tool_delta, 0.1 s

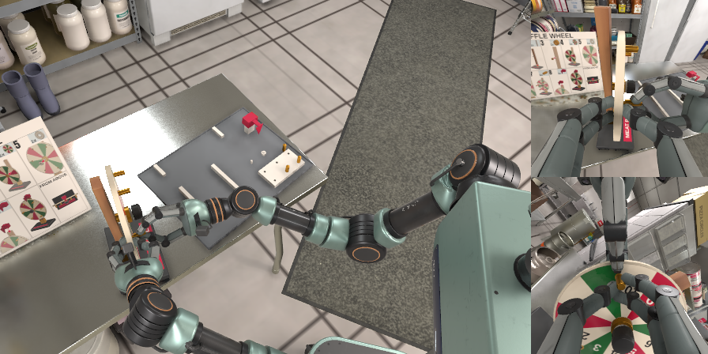R -203 872 456, -92 -3 -39, -16 -88 44, 0, tips 0 -9 144, 12 10 147, -12 -2 142. L -221 858 417, -36 47 81, 92 1 40, 6, tips 0 10 145, 12 -13 147, -12 -13 147. Base. Camera 1127, 6 81 58, 100 -8 0

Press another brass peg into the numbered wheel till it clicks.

R500500504500500500500t500519491i500476488m500494496 L501501500499500500494t500481490i500521491m500522490
